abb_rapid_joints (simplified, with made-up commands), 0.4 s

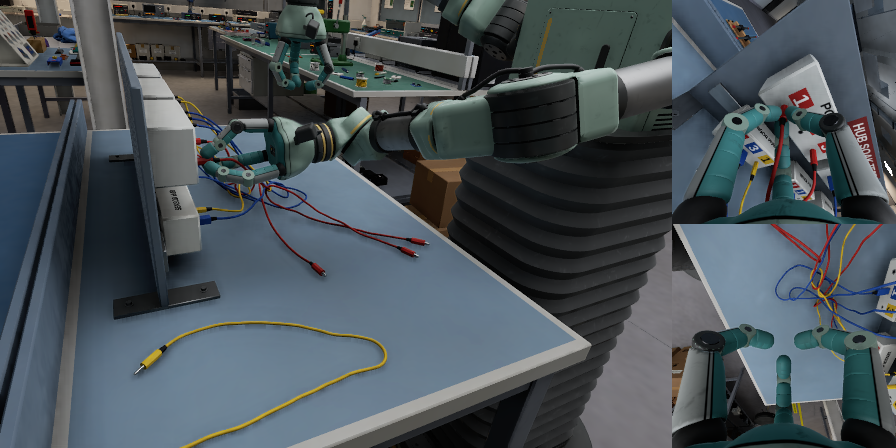R joints 124 46 -122 99 -98 97 -126, 493 -296 231, 0 0 -100, 77 -63 0, 26, tips 0 -21 132, 18 11 132, -18 10 133. L joints 79 -1 -106 76 22 -94 -44, 711 -68 176, 100 1 -9, 9 0 100, 5, tips 0 10 146, 10 -6 146, -6 -7 146. Torso joints 402. Base. Camera 818 523 384, -42 -79 -46, -90 43 8
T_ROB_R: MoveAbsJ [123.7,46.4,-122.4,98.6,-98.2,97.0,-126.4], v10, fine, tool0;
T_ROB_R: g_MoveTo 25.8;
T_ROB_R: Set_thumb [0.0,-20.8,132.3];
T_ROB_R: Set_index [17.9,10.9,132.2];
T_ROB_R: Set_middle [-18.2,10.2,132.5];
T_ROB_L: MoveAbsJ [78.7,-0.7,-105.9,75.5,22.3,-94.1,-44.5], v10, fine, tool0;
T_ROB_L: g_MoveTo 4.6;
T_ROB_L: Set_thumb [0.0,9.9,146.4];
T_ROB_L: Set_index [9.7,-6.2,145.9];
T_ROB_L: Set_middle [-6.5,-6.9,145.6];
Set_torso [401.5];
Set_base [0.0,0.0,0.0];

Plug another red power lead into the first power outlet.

T_ROB_R: MoveAbsJ [123.9,46.6,-122.3,99.0,-98.2,97.0,-126.1], v10, fine, tool0;
T_ROB_R: g_MoveTo 26.2;
T_ROB_R: Set_thumb [0.0,-21.1,131.7];
T_ROB_R: Set_index [17.6,10.6,132.1];
T_ROB_R: Set_middle [-18.7,10.1,132.9];
T_ROB_L: MoveAbsJ [78.2,-0.4,-105.1,76.9,22.5,-96.4,-44.3], v20, fine, tool0;
T_ROB_L: g_MoveTo 0.0;
T_ROB_L: Set_thumb [0.0,-4.5,138.8];
T_ROB_L: Set_index [-8.2,4.9,135.1];
T_ROB_L: Set_middle [8.9,5.4,135.0];
Set_base [0.6,0.0,0.0];
